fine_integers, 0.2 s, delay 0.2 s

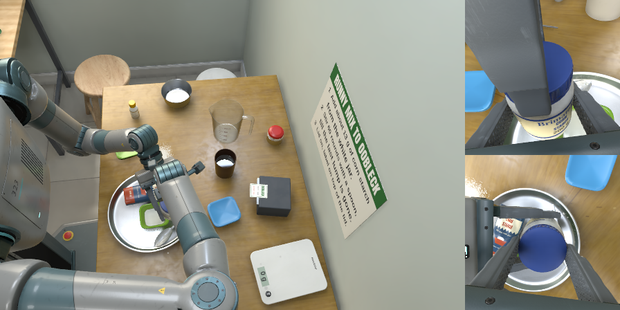R 433 6 178, -5 18 -98, 28 -94 -19, 70. L 433 6 98, 23 -66 -72, -95 -32 -1, 77. Base. Camera 470 -450 1237, 14 48 -87, 98 -19 6
43305,569,17837,-29224,-4265,377,6992,43323,606,9844,20855,-15003,8506,7679,0,0,0

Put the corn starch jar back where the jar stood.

43226,570,17659,-28576,8246,1566,6004,43330,599,9956,20908,-15000,8475,6557,-1,1,-1
